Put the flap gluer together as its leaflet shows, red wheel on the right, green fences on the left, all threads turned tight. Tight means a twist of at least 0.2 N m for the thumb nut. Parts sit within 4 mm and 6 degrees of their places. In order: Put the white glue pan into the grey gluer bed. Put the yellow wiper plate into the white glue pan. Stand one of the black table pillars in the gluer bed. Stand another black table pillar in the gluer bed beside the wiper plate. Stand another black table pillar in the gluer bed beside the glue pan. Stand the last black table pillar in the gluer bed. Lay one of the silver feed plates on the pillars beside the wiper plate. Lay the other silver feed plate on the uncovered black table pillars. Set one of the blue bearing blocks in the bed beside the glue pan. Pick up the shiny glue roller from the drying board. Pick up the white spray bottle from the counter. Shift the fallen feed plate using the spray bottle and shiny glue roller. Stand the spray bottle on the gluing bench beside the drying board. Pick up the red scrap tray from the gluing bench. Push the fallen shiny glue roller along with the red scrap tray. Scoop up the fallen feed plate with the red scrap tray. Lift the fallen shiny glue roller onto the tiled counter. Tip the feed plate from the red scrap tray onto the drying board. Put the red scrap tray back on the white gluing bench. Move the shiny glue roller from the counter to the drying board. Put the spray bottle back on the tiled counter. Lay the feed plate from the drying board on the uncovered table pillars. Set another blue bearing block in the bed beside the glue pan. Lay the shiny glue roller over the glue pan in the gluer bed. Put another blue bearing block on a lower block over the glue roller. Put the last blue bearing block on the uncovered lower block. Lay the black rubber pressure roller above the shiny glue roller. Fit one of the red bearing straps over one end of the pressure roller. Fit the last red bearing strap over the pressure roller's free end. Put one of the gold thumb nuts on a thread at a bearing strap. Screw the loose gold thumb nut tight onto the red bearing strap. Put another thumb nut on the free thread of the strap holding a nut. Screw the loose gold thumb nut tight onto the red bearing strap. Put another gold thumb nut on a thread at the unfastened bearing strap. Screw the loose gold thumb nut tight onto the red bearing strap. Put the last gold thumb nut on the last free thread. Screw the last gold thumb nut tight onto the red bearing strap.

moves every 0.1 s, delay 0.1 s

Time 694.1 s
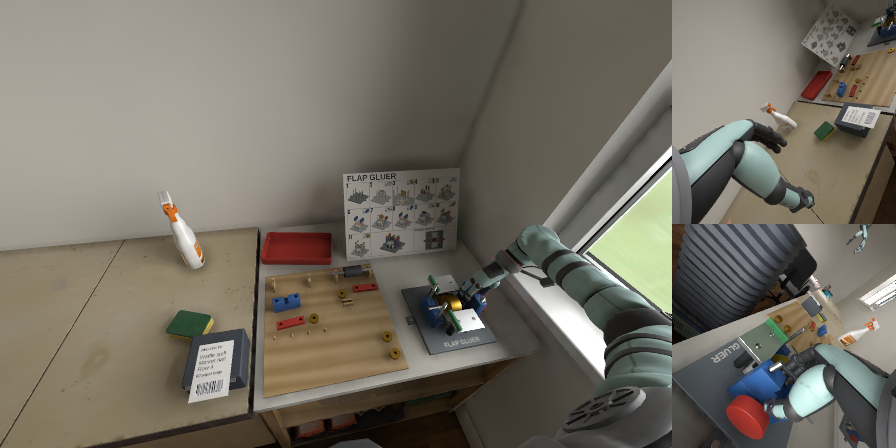C541 R603648348498600501403499477027t513519605i517559605m504559605e615584287 L384569265500600500486500401064t513499604i517422606m503423605e376553175 E478536

R499471499
R494464499500502501500t500498500i500503501m500503500
R479469499500507501500t500497500i500504501m500504500
R463479499500512500500
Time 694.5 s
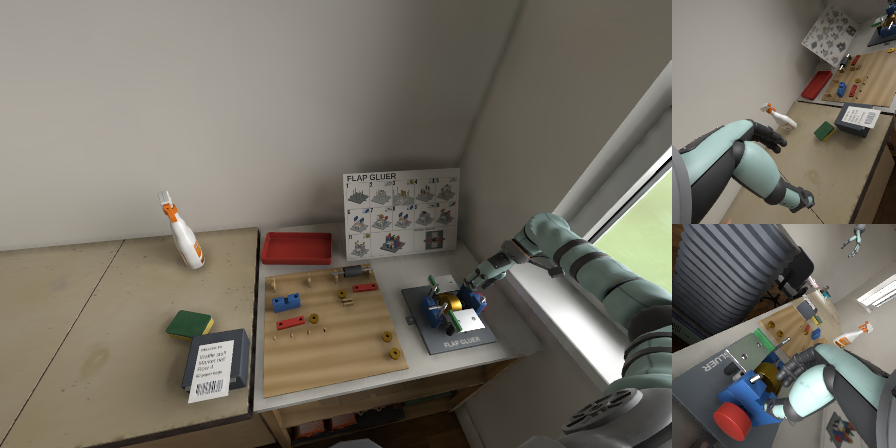C541 R602637347498600502402499478027t513519605i517559605m504559605e619578285 L384569265500600500486500401064t513499604i517422606m503423605e376553175 E478536

R450491499500516500500
R443501499500519501500
R440506499500520501500
R439509499500520501500
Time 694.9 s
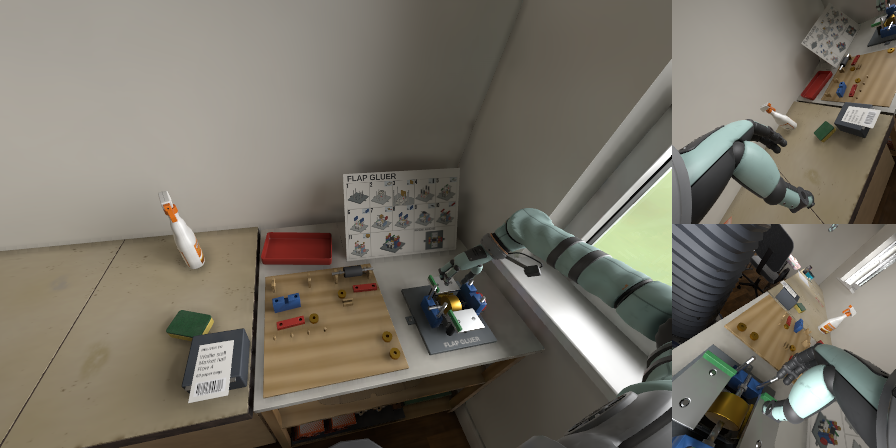C541 R582633348500600502400500501033t512517605i517562606m504562605e622576281 L384569265500600500486500401064t513499604i517422606m503423605e376553175 E478536

R440509499500520501500
R440509499500521501500
R440509500501521501500
R439510500501520501500
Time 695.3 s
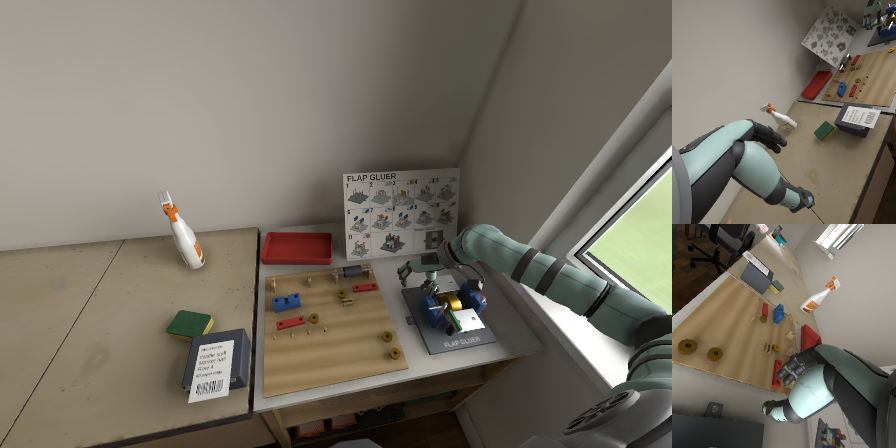C541 R555637348500600501405500532033t512517605i517562606m504563605e619581284 L384569265500600500486500401064t513499604i517422606m503423605e376553175 E478536

R439510499501520501500
R439509499501520501500e462539514
R439509500500520501500e454544512
R440509500500520500500e447542510
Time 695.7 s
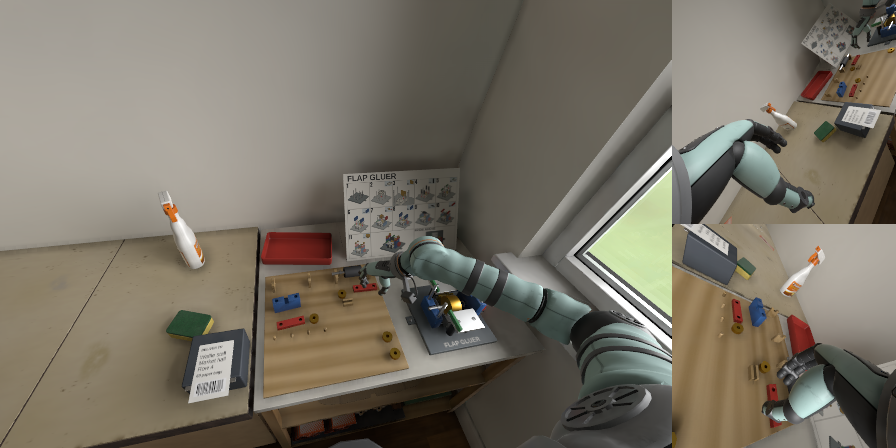C541 R529642348500600501419500559033t512517605i517562606m504563605e606594291 L384569265500600500486500401064t513499604i517422606m503423605e376553175 E478536

R440509500501520500500
R439509500501520500500
R439510499501520500500
R440509499501520500500
